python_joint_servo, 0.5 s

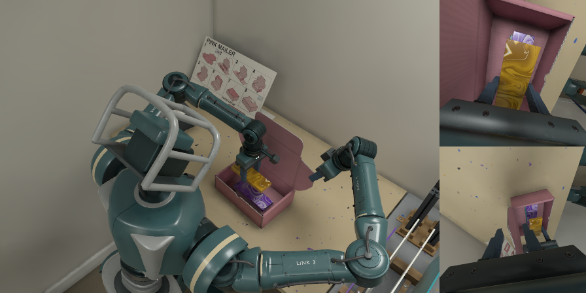R joints 110 49 -97 89 -57 80 -49, 501 -181 231, 3 46 -89, -100 3 -1, 41. L joints 107 19 -105 100 104 -78 -13, 422 27 112, 1 1 -100, -100 2 -1, 54. Torso joints 370. Base. Camera -222 -492 1089, 48 51 -71, 73 -68 1
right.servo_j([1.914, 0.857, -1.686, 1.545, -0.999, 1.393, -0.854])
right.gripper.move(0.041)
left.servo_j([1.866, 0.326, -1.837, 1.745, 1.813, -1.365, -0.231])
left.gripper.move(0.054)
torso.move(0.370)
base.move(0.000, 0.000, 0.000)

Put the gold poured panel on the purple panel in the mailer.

right.servo_j([1.914, 0.858, -1.685, 1.546, -0.999, 1.392, -0.855])
left.servo_j([1.753, 0.249, -1.907, 1.700, 1.702, -1.262, -0.186])
left.gripper.move(0.044)
